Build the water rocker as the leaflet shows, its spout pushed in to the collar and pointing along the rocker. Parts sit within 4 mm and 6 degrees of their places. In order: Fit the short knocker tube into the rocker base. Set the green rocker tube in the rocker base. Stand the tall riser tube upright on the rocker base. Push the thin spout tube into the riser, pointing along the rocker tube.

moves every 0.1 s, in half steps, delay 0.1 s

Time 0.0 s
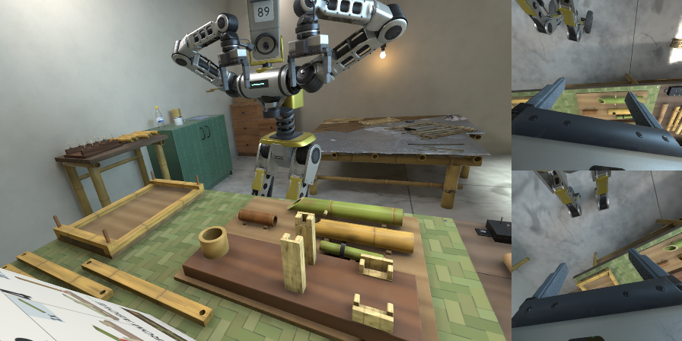C521 R481507494500600500573500432110e425465538 L542510452500600500573500432110e610472469

hold
B504500502
B514500509
B529500517
B543501525
L498502496 B553502531
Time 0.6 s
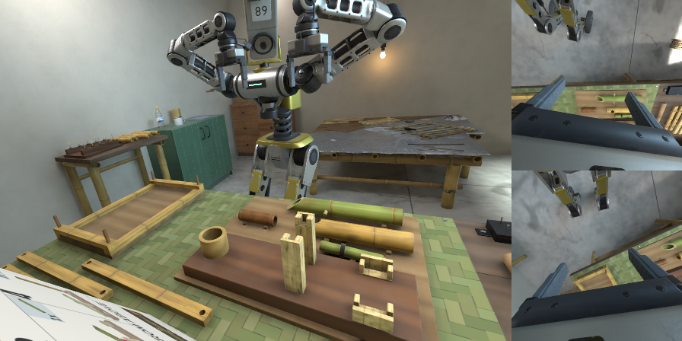C521 R476507485500600500576500435110e419465526 L540510446500600500576500435110e607472465

B559502535
B561502537
B560502536
B555502533
B546501528
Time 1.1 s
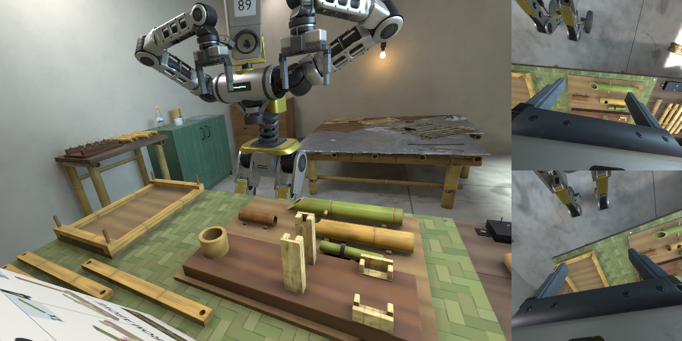C521 R465507454500600500584500446110e403465488 L533510424500600500584500446110e597473452

B535501521
B521500513
hold
hold
hold
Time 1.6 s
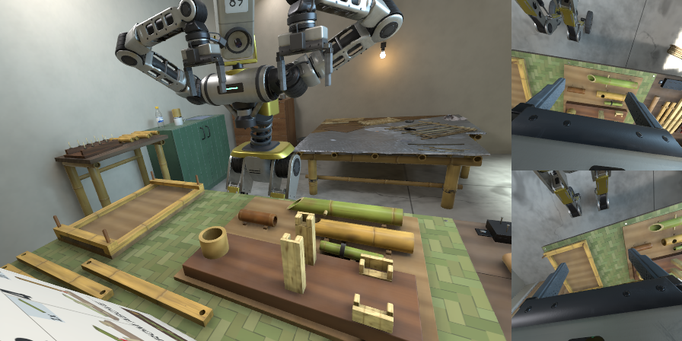C521 R463507445500600500586500449110e399465476 L532510417500600500586500449110e595473448

hold
hold
L498500500
hold
hold
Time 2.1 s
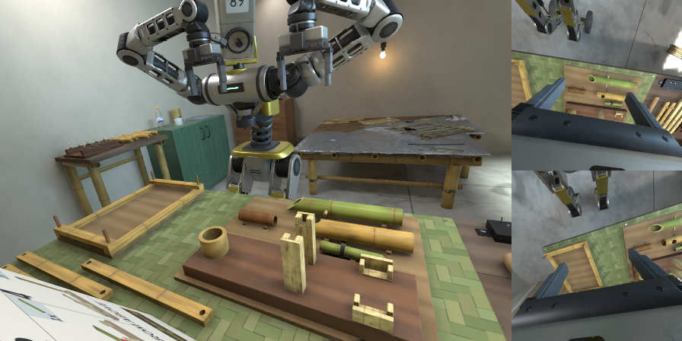C521 R463507445500600500586500449110e399465476 L532510417500600500586500449110e595472448

hold
hold
L499502496502502502500
L498506491503506507500e505512497
L499510485502508511500e509518498
L498514481503512515500e511526494
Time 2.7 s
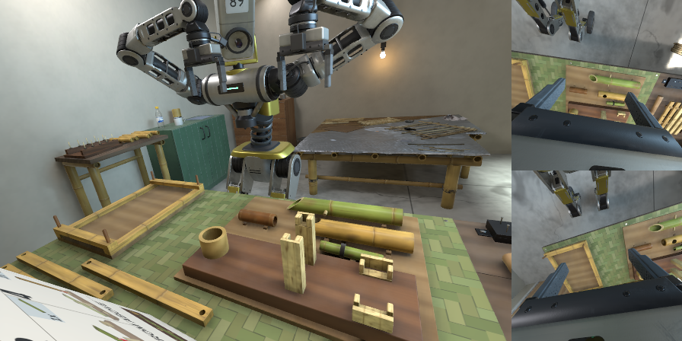C521 R463507445500600500586500449110e399465476 L532511416496600501584504446110e596475448

L495518476504516519500e512534490
L492524470504520521500e509538486
L489528465501522523500e510542484
L486532462501524525500e509546479
L482536461500528527500e505550477
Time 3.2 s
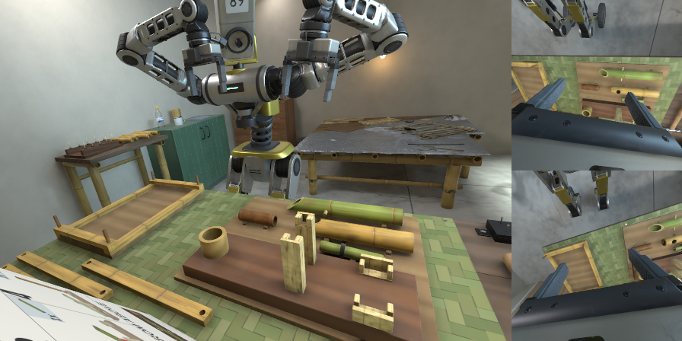C521 R463507445500600500586500449110e399465476 L529518408476597507570522432110e598485444

L476544458498532526500e502554472
L470548459494534527500e495554466
L464552459493536525500e492550463
L459556461491540525500e488548461
L455560462489540522500e481546455
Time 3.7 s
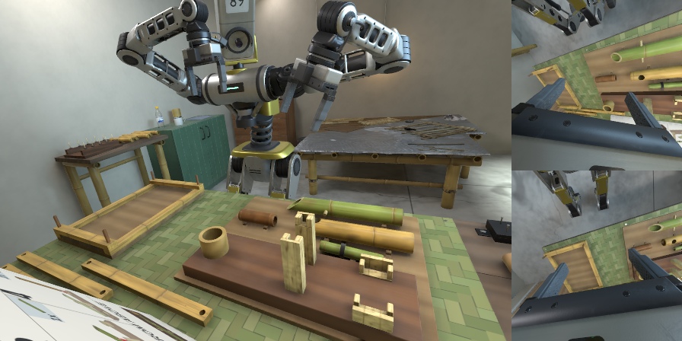C521 R463507445500600500586500449110e399465476 L521531397457589514538532413110e597499435

L450560465488542520500
L447562472484542515500
Re500500500 L446562476483542513500e469530456
L447560478481540512500e468520458
L449556479481540510500e468512458
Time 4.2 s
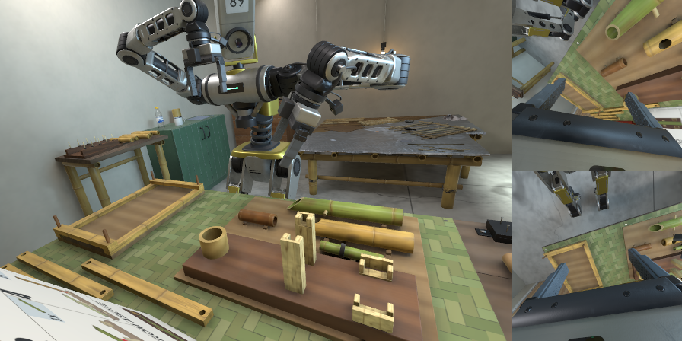C521 R463507445500600500586500449110e399465476 L507547389451585520497522402110e589508423

L454556486482540506500e467510462
L460548487481536502500e465506464
L467542491484532501500e471502471
L473536490484528501500e474498476
L479532491485524501500e478500481
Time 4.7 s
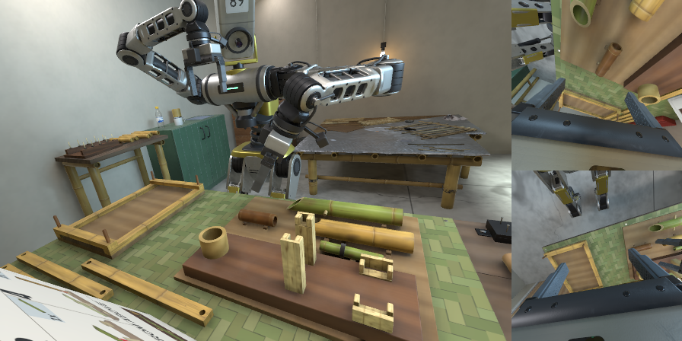C521 R463507445500600500586500449110e399465476 L496559386456587522465506406110e581510414

L483526494488520499500e481498484
L489518496492516500500e483498486
L493510496494510499500
hold
L500500500500500500500
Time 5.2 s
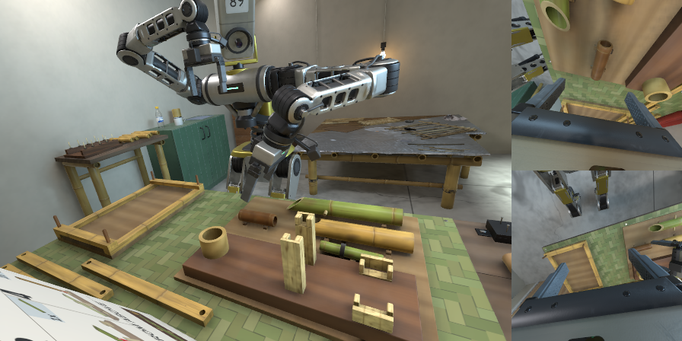C521 R463507445500600500586500449110e399465476 L493564384459589521454500411110e577510411

hold
hold
R500500500500500500460 L500502500500500500460
R499502494498504498460 L500510500500500500460
R497504487495510495460 L500520500500500502460
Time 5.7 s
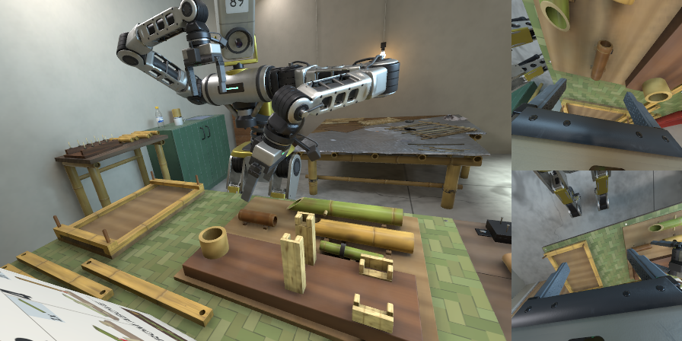C521 R463507445501600500586499448074e399466476 L494564384459588522454500411074e577510411

R493506474491518492488 L498534500500502502472
R491510465490526490500 L498544500500502502500
R489512459489530485500 L498540500
R487514458489532483500 L500528502
R487514458488532481500 L498514502
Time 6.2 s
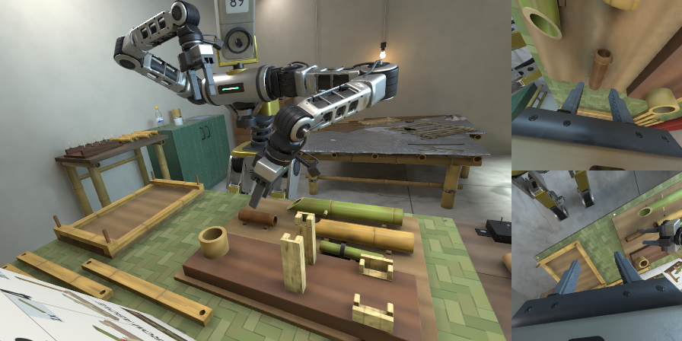C521 R460510436510599490571485431062e394469478 L493573384457588522453499412046e576512411

R489516457488532481500
R489516457490532481500
R489516459492532482500
R487516458492530480500
R487516458493530478500e477518509
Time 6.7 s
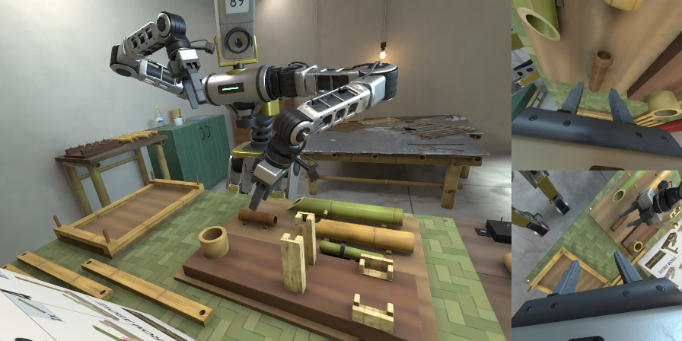C521 R457514424522594476544468416062e388474480 L493574385458588522453499412046e576513411

R489514459493530478500e479516510
R489516459495530476500e482520508
R489516459495530476500e480526506
R489516459495528474500e480528506
R489514459495528474500
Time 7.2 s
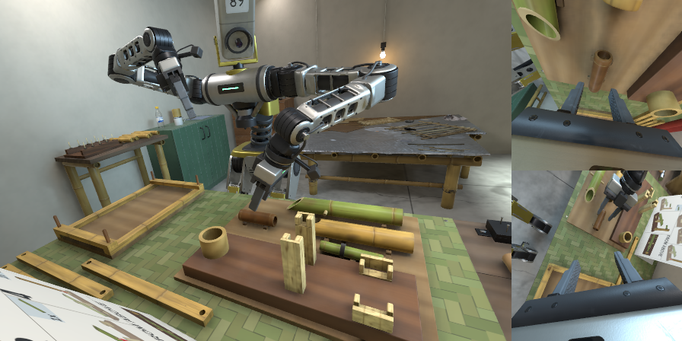C521 R454518413534587464511458410062e383480482 L493574384457588522453499412046e576512411

R489516459497528475500
R489516459498526473500
R489516459498526473500
R489516459498526471500
R490516459498524471500
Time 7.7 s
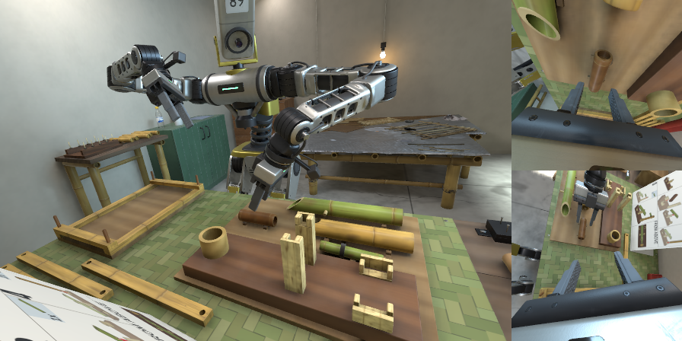C521 R451523402544576452478457412062e379488482 L493574385458588522453499412046e576513411

R490516459500524469500
R490516459500522469500
R490516459500522469500
R492514459502522470500
R492514459503520468500
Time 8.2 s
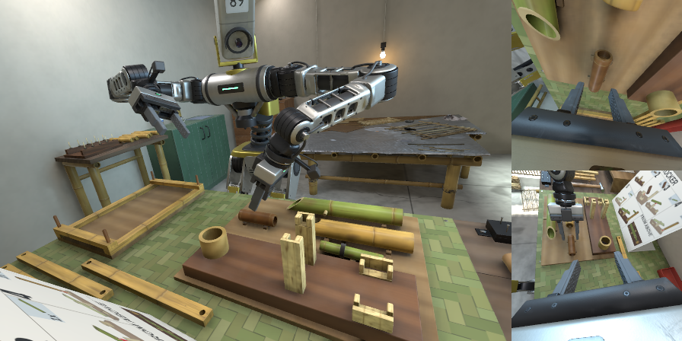C521 R448527391553563443450469419062e378497481 L493574385458588522453499412046e576513411

R494516460503518468500
R494518460503518466500
R499516459503518466500
R500516461503516468500
R504514464502514470500
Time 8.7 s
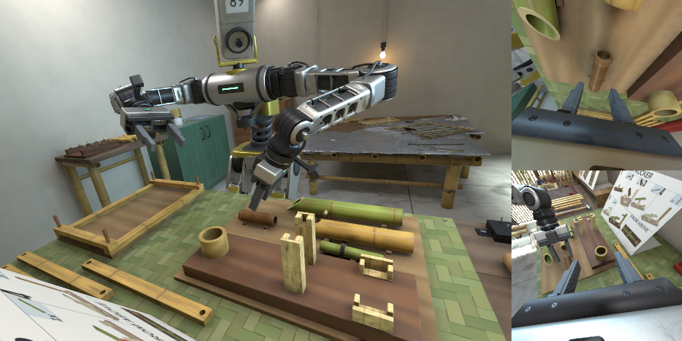C521 R448531380560547435431490428062e379508479 L493574385458588522453499412046e576513411

R506512475503510476500
R505506485503506484500
R502502492
hold
hold
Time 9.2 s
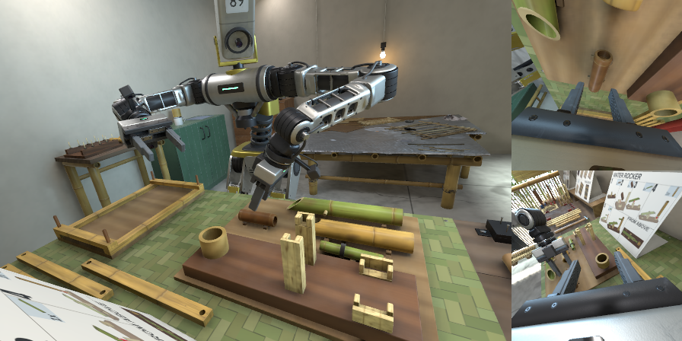C521 R448533376562541433427500432062e381513477 L493574385458588522453499412046e576513411

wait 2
L497520503
L493542505
L490550506
L491544504
L493534505
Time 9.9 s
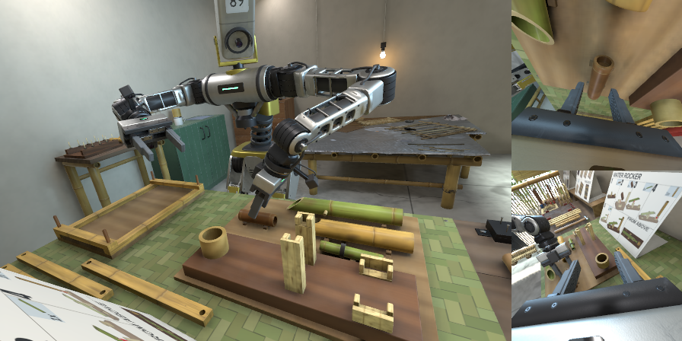C521 R448533376562541433427500432062e381513477 L492582386458588522453499412046e574516410

L495524503
L498516502
hold
hold
L500500500500498500460
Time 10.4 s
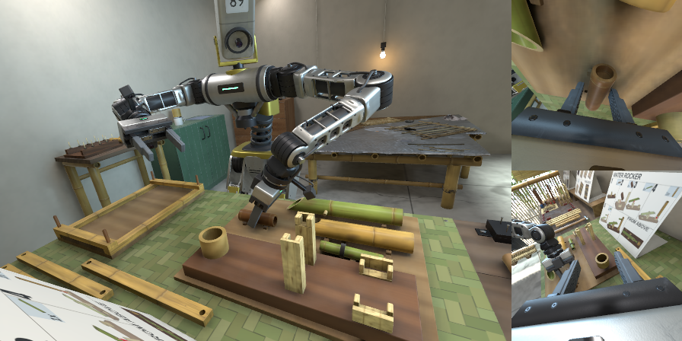C521 R448533376562541433427500432062e381513477 L491587386458588522453499412046e573517409

L500500500500498500460
L500502500500500500461
hold
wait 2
L500490500500498498500
L502476498500496498500
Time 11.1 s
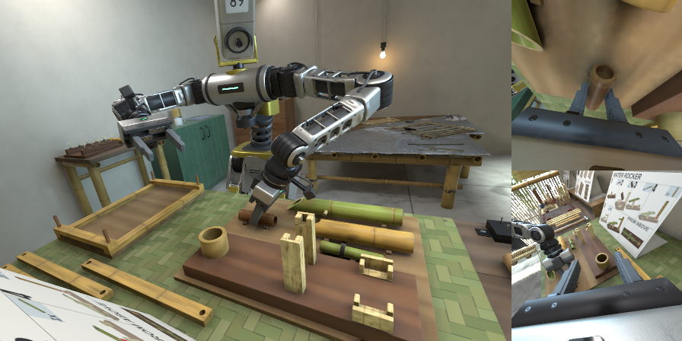C521 R448533376562541433427500432062e381513477 L491587386457588522454499411031e573517409

L504452491498490498500e511478504
L510434484499480496500e517470508
L516426475499472494500
L522428466500466492500
L525432458497464493500
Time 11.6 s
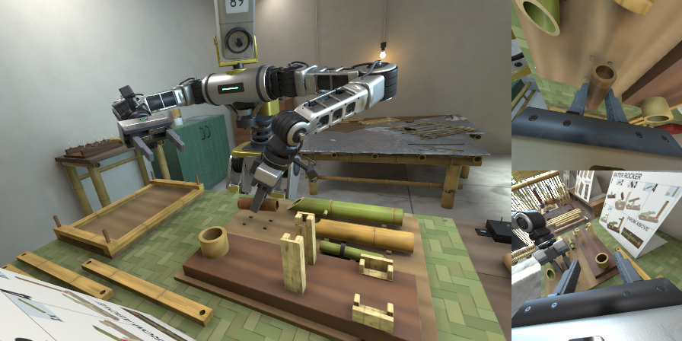C521 R448533376562541433427500432062e381513477 L493572382458590514469500405031e578510412

L529436453497464493500
L534440448497464495500
L537444445499462496500
L537450441497462497500
L540454437497462497500
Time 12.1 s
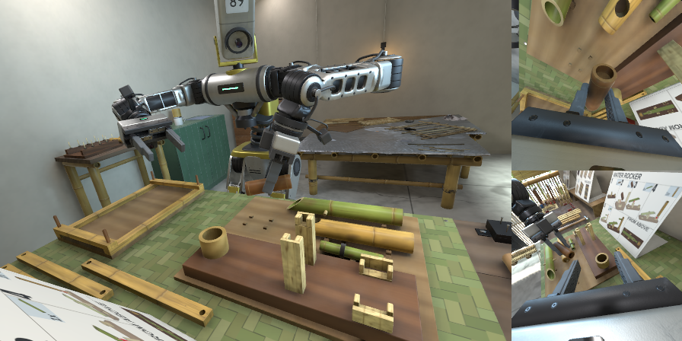C521 R448533376562541433427500432062e381513477 L502556368461592498503499400031e581507414

L543462434496464499500
L543468432496464499500
L546478428496462501500
L546486428495462503500
L549496427495464503500e497494497
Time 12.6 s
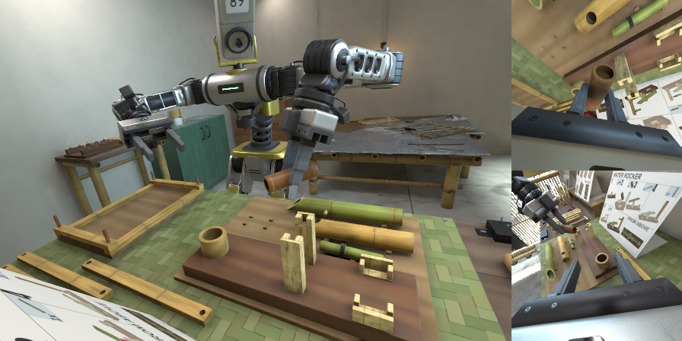C521 R448533376562541433427500432062e381513477 L513547350464592482537496407031e581506414

L549506427495464503500e493496496
L546518428495464505500e495502493
L545528432494464507500e493508492
L543536436492464507500e495508493
L540544439492464508500
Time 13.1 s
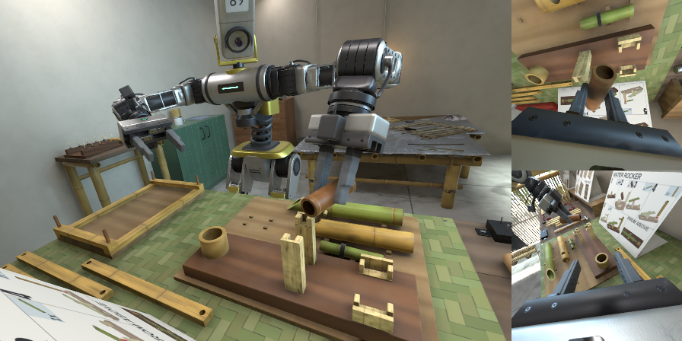C521 R448533376562541433427500432062e381513477 L526551331468589467566495425031e578506412

L537552444492464509500
L533560452494464509500
L524564464494468509500
L516562475494474509500
L509548486497484505500
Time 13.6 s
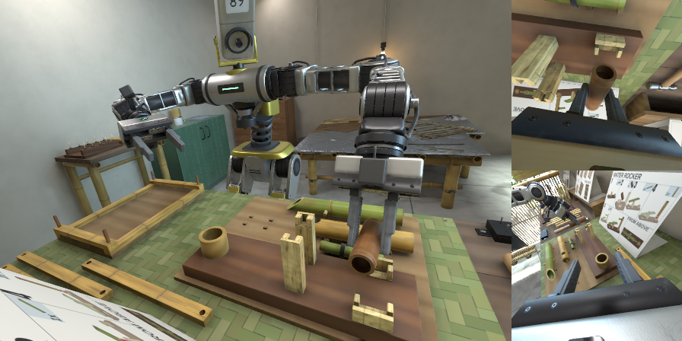C521 R448533376562541433427500432062e381513477 L534566319474584453586498449031e576511411

L503530495497492503500
L500514500
hold
hold
hold
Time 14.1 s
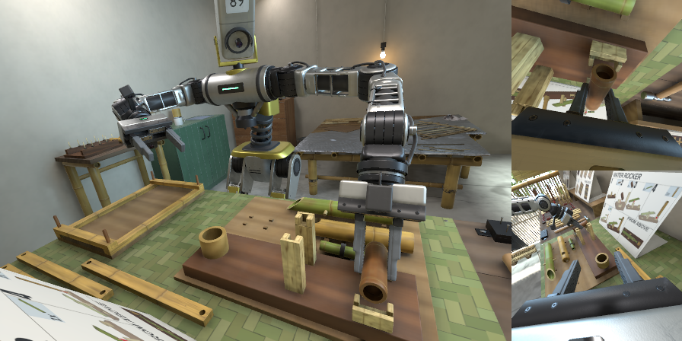C521 R448533376562541433427500432062e381513477 L535572318475583450589499454031e576512410

L500508500
L502514500
L502514502
L503510505502500498500
L503512505507500497500
L502516502510500494500
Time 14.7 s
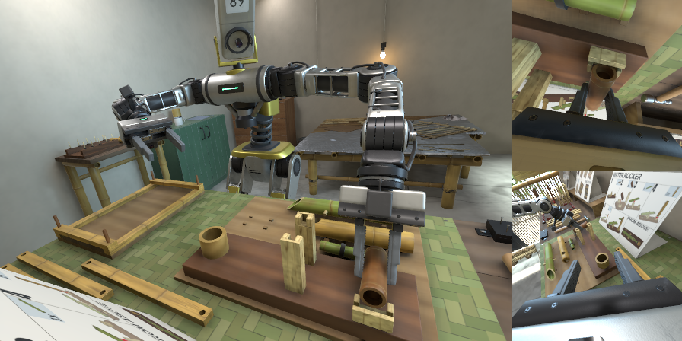C521 R448533376562541433427500432062e381513477 L535575318475584451589499454031e575513410

L500520500511500494500
L500520500509500496500
L500512500505500497500
hold
L500500500
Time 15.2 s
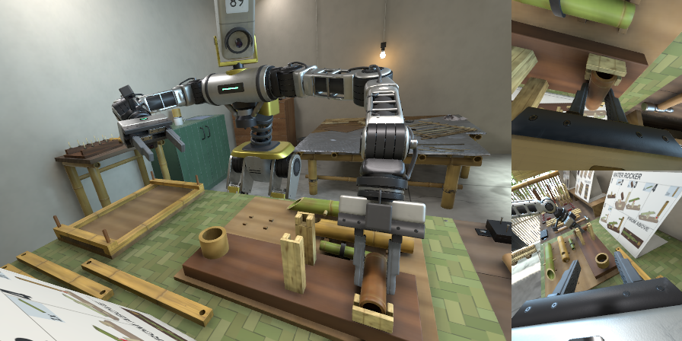C521 R448533376562541433427500432062e381513477 L535579318479588457589499454031e571514408

hold
L500500500500500500515
hold
hold
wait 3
L503490505
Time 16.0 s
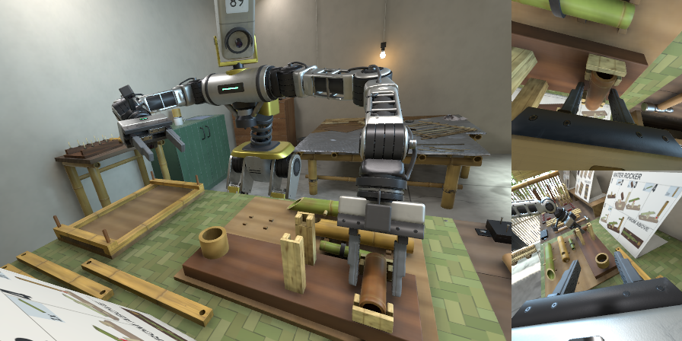C521 R448533376562541433427500432062e381513477 L535579318479588457589499454046e571514408

L506480511
L510466521502492500500
L510460531504486499508
L510464539505476497500
L509476545505468497500
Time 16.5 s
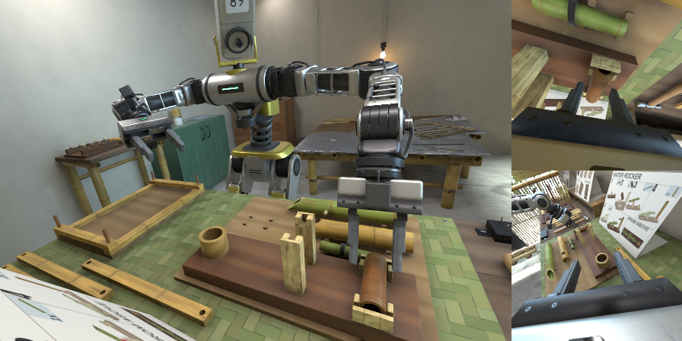C521 R448533376562541433427500432062e381513477 L538571324484589457593499463054e578510412

L508484549507464497500
L508490549507464497500
L507494551505462497500
L505494552503462497500
L505494552501462496500
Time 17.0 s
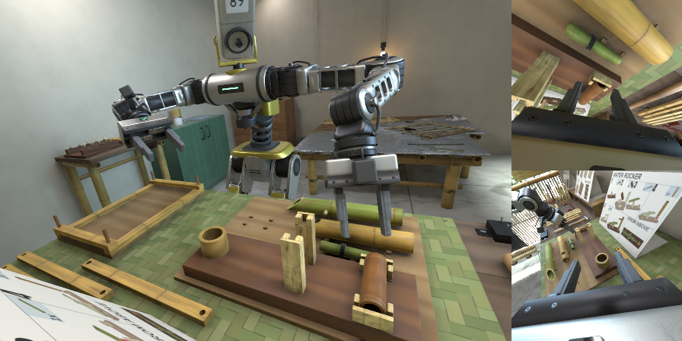C521 R448533376562541433427500432062e381513477 L540568338501591458600497496054e584509417

L503496552499462496500
L505500552499462496500
L505500552498464498500
L505500552498464498500e505494503
L505502552497462495500e502494500
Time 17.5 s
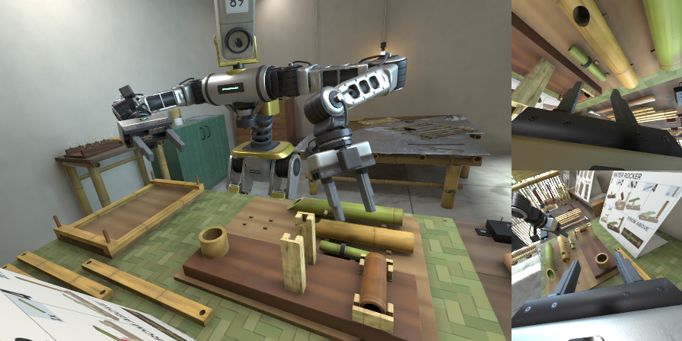C521 R448533376562541433427500432062e381513477 L541567352518590460595494529054e586508419

L503502552495462495500
L503504552493464494500
L505506552493464494500
L505506552493464496500
L505506552491464496500
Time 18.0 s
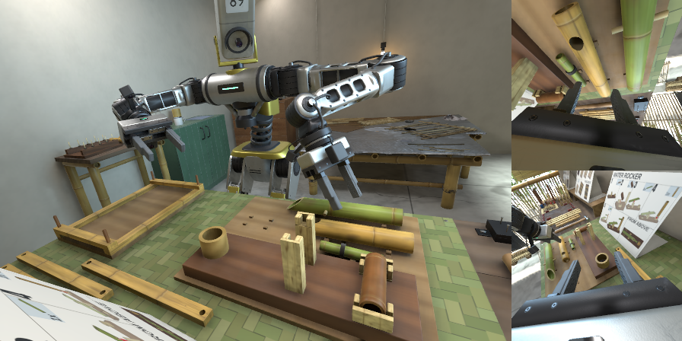C521 R448533376562541433427500432062e381513477 L542568366535586463580493560054e586508419

L505508552489464494500
L505510552489464494500
L505514550487466493500
L509520545487468493500
L510522537487470493500
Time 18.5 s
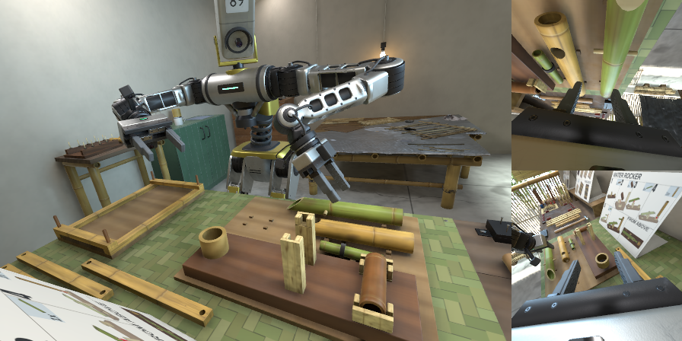C521 R448533376562541433427500432062e381513477 L544571379551579467557497582054e583511416

L509520524491476496500
L505514513494484499500
L503508505
hold
hold
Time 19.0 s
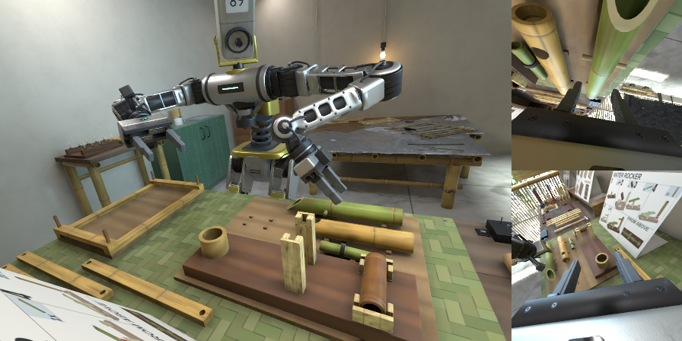C521 R448533376562541433427500432062e381513477 L545575383556577470546500589054e582512415

hold
L507518497500500498500
L513538495e497502497
L515546495
L512540492
L509532496
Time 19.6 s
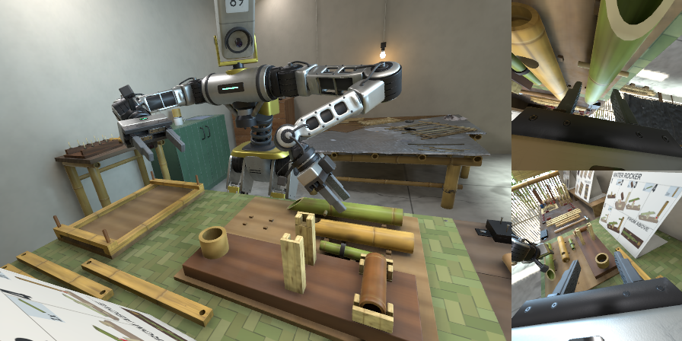C521 R448533376562541433427500432062e381513477 L548582382557576470546500589054e581513415

L507522497
L504514499
L502508498
hold
hold
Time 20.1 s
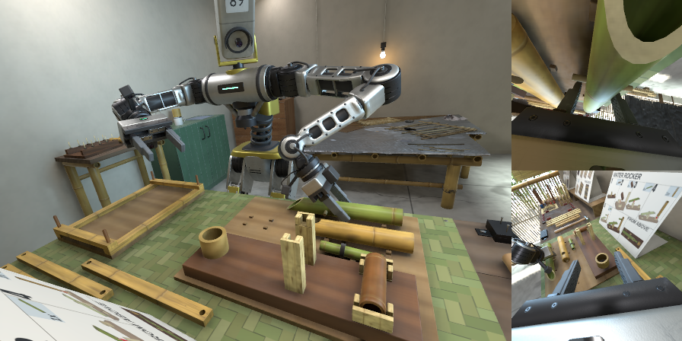C521 R448533376562541433427500432062e381513477 L549587381557577470546500589054e581514415

L500500500500500500460
L500500500500500500460
L500500500500500500460
L500500500500500500490
L500500500500500500490
L500500500500500500490
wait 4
L500488498
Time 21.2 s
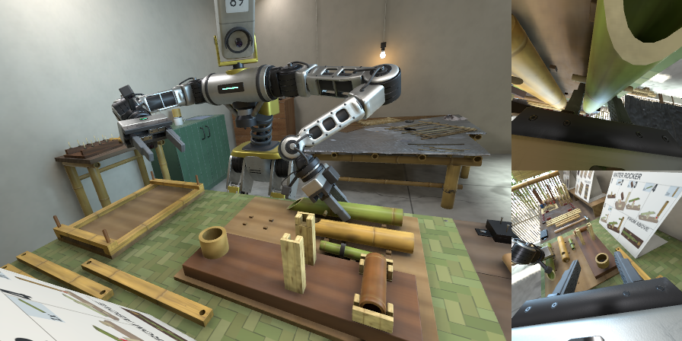C521 R448533376562541433427500432062e381513477 L549587381557577470546500589039e581514415

L497472495500500502500
L490450481499500504500
L483432466501500506500
L473426447500500510500
L465428433499500512500
